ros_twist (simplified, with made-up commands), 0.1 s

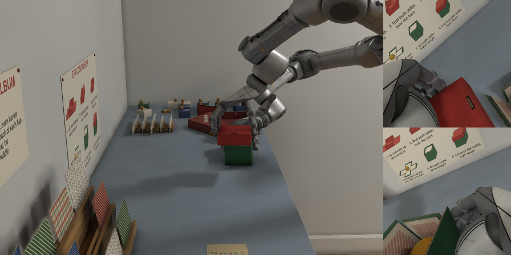R 624 -74 41, 12 87 -47, 99 -14 -1, 79, tips 10 0 134, 25 95 136, 6 95 136, -12 90 131. L 649 95 137, 0 0 -100, -99 13 0, 92, tips 10 5 134, 25 -102 135, 7 -104 135, -11 -103 131. Base. Camera 744 1726 591, 2 -97 -26, -100 -1 -3

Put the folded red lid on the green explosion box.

right_twist: {linear: {x: 0.000, y: 0.000, z: 0.000}, angular: {x: 0.00, y: 0.00, z: 0.00}}
right_gripper: {position: 0.084}
right_thumb: {thumb_x: 0.000, thumb_y: 0.000, thumb_z: 0.000}
right_index: {index_x: 0.000, index_y: 0.000, index_z: 0.000}
right_middle: {middle_x: 0.000, middle_y: 0.000, middle_z: 0.000}
right_ring: {ring_x: 0.000, ring_y: 0.000, ring_z: 0.000}
left_twist: {linear: {x: -0.001, y: -0.012, z: 0.001}, angular: {x: 0.00, y: 0.00, z: 0.00}}
left_gripper: {position: 0.077}
left_thumb: {thumb_x: 0.000, thumb_y: 0.000, thumb_z: 0.000}
left_index: {index_x: 0.000, index_y: 0.000, index_z: 0.000}
left_middle: {middle_x: 0.000, middle_y: 0.000, middle_z: 0.000}
left_ring: {ring_x: 0.000, ring_y: 0.000, ring_z: 0.000}
cmd_vel: {linear: {x: 0.000, y: 0.000}, angular: {z: 0.00}}
